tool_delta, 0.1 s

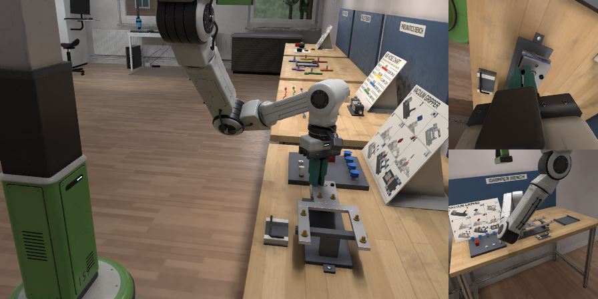R 250 437 924, 0 100 0, 94 0 35, 9. Base. Camera 528, 1 36 93, 100 -2 0

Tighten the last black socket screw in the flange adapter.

R500499500500500500491 B500500500
